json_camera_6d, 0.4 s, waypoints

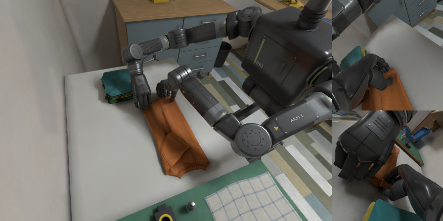R -95 -34 787, -3 72 70, 38 65 -65, 20, tips 15 32 122, 21 66 125, 4 68 124, -12 67 122, -28 69 110. L 15 -59 818, -5 69 72, 38 68 -63, 20, tips 16 -32 122, 21 -65 124, 4 -69 124, -13 -67 122, -28 -69 109. Base. Camera 1364, 7 -64 -77
{"right": {"position": [-0.095, -0.034, 0.787], "rotation": [0.925, -0.243, 0.293, 0.379, 0.654, -0.655], "gripper": 0.020, "thumb": [0.015, 0.032, 0.122], "index": [0.021, 0.066, 0.125], "middle": [0.004, 0.068, 0.124], "ring": [-0.012, 0.067, 0.122], "little": [-0.028, 0.069, 0.110]}, "left": {"position": [0.015, -0.059, 0.818], "rotation": [0.923, -0.246, 0.295, 0.381, 0.680, -0.626], "gripper": 0.020, "thumb": [0.016, -0.032, 0.122], "index": [0.021, -0.065, 0.124], "middle": [0.004, -0.069, 0.124], "ring": [-0.013, -0.067, 0.122], "little": [-0.028, -0.069, 0.109]}, "base": [0.000, 0.000, 0.000]}

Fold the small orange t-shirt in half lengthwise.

{"right": {"position": [-0.093, -0.028, 0.787], "rotation": [0.925, -0.246, 0.290, 0.380, 0.640, -0.668], "gripper": 0.000, "thumb": [0.016, 0.042, 0.120], "index": [0.020, 0.058, 0.123], "middle": [0.004, 0.062, 0.124], "ring": [-0.012, 0.061, 0.122], "little": [-0.028, 0.064, 0.110]}, "left": {"position": [0.017, -0.054, 0.817], "rotation": [0.923, -0.246, 0.295, 0.382, 0.669, -0.638], "gripper": 0.000, "thumb": [0.017, -0.043, 0.120], "index": [0.021, -0.058, 0.123], "middle": [0.004, -0.062, 0.124], "ring": [-0.013, -0.061, 0.122], "little": [-0.027, -0.063, 0.109]}, "base": [0.000, 0.000, 0.000]}
